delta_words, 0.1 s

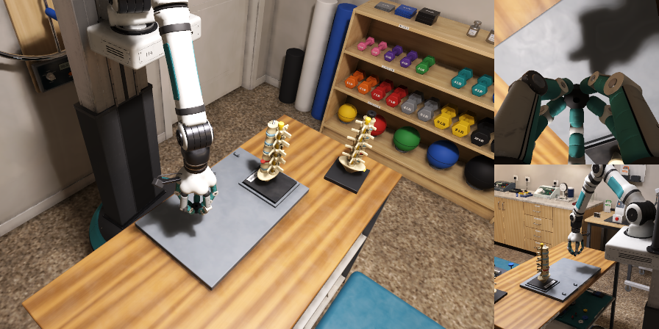R -76 781 662, 0 100 -1, 53 1 85, 24, tips 0 -20 146, 19 -6 146, 12 16 146, -12 16 146, -20 -6 146. Base. Camera 921, 6 68 73, 100 -8 0

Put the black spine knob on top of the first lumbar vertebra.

R right 32 up 31 away 34 tipaway 1 ccw 12 close 15t500509495i486505492m492489493r508488492l514504492 B500500500
